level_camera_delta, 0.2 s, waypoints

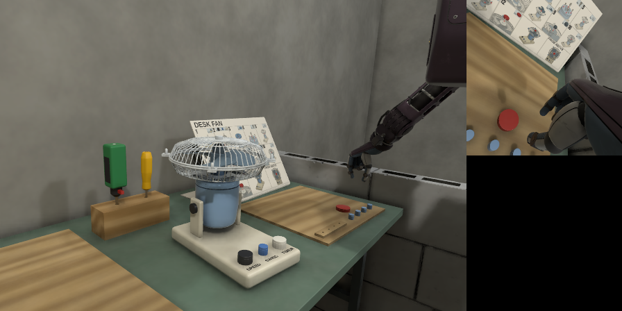R 396 239 950, 1 100 0, -55 0 84, 16, tips 13 19 105, 13 59 105, 5 36 62, -8 34 56, -18 33 50. Base. Camera 363, 1 20 98, 100 -4 0

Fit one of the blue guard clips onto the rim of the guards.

R532526520500521500500t500500500i500499500m500500499r500500500l500500500 B500500500
